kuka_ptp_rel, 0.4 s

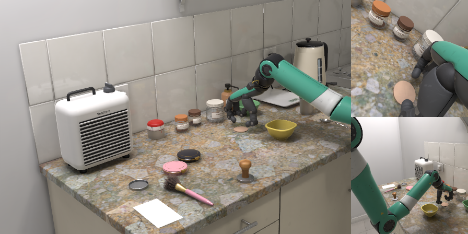R joints -15 8 108 -9 -80 14, 635 136 23, 0 0 -100, 100 0 0, 31, tips 24 22 136, 24 94 138, 8 54 93. Camera -513 1343 649, 74 -58 -33, -63 -77 -5

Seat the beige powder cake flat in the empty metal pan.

PTP_REL {A1 -0.04, A2 -0.57, A3 -1.30, A4 -0.08, A5 1.84, A6 0.34}
GRIP(31.9)
